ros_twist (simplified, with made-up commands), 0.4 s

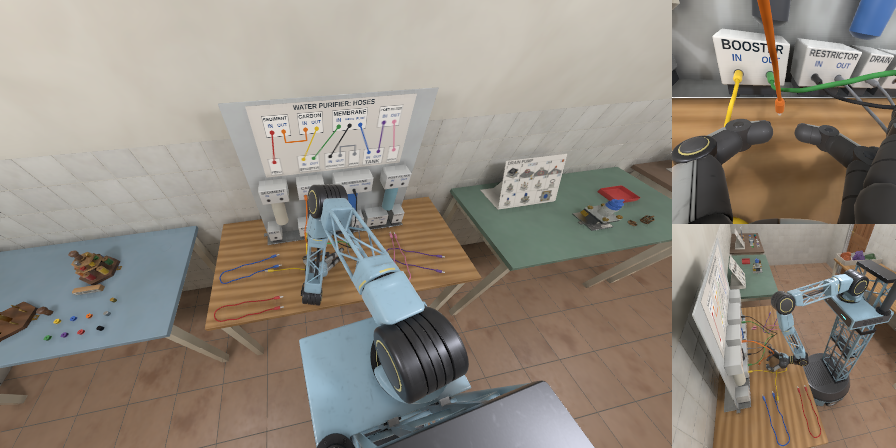R 680 86 855, 92 -32 -25, -31 -95 9, 24, tips 0 -25 158, 30 125 157, 0 23 160, -30 119 162. Base. Head -16 50. Camera 14 183 1892, 62 -18 -77, -28 -96 0

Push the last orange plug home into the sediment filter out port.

twist: {linear: {x: 0.007, y: -0.002, z: -0.002}, angular: {x: 0.00, y: -0.02, z: 0.00}}
gripper: {position: 0.024}
thumb: {thumb_x: 0.000, thumb_y: 0.000, thumb_z: 0.000}
index: {index_x: 0.000, index_y: 0.000, index_z: 0.000}
middle: {middle_x: 0.000, middle_y: 0.000, middle_z: 0.000}
ring: {ring_x: 0.000, ring_y: 0.000, ring_z: 0.000}
cmd_vel: {linear: {x: 0.000, y: 0.000}, angular: {z: 0.000}}
head: {pan: 0.00, tilt: 0.00}
